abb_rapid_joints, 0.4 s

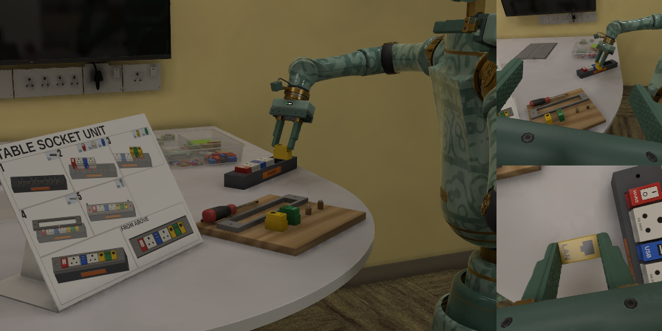R joints 77 77 -72 108 -102 70 -51, 508 -337 115, 27 41 -87, 84 -55 0, 38. L joints 33 47 79 140 -77 117 -42, 221 307 445, 53 -85 -7, -82 -48 -30, 110. Torso joints 229. Base. Camera 608 1715 545, 0 -97 -23, -100 0 0
T_ROB_R: MoveAbsJ [77.3,77.5,-71.7,108.0,-101.5,70.0,-50.7], vmax, fine, tool0;
T_ROB_R: g_MoveTo 37.8;
T_ROB_L: MoveAbsJ [33.4,46.7,78.9,139.7,-76.6,116.8,-41.9], vmax, fine, tool0;
T_ROB_L: g_MoveTo 110.0;
Set_torso [228.8];
Set_base [0.0,0.0,0.0];

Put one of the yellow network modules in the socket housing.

T_ROB_R: MoveAbsJ [77.0,78.3,-70.2,89.5,-93.4,76.9,-74.6], vmax, fine, tool0;
T_ROB_R: g_MoveTo 28.1;
Set_base [0.2,0.0,0.0];
